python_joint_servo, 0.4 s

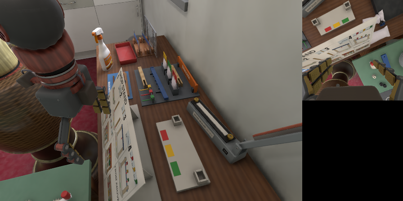R joints 24 11 29 102 0 38 -24, 496 -205 908, 0 0 -100, 0 -100 0, 132. Torso joints 191. Base. Camera 694 -405 1253, -15 69 -71, 99 16 -5
arm.servo_j([0.418, 0.191, 0.508, 1.777, 0.001, 0.664, -0.419])
arm.gripper.move(0.132)
torso.move(0.191)
base.move(0.000, 0.000, 0.000)

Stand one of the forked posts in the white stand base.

arm.servo_j([0.368, 0.118, 0.504, 1.834, 0.041, 0.680, -0.319])
arm.gripper.move(0.092)
